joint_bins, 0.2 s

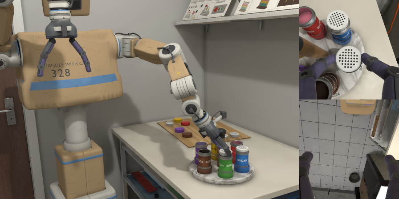R joints 141 -2 -119 70 -84 57 62, 394 -113 469, 0 0 -100, 0 100 0, 126, tips 0 -74 146, 0 74 147. L joints 85 14 -125 48 -73 -12 -65, 511 427 120, 14 55 -82, 97 -25 0, 41, tips 0 28 146, 0 -30 146. Torso joints 620. Base. Camera 1365 -340 568, -86 46 -21, 48 88 -4

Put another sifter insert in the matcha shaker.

128 128 128 128 128 128 128 255 128 128 128 128 128 128 126 127 127 125 130 128 127 54 128 128 128 128 128 128 128 128 128 128
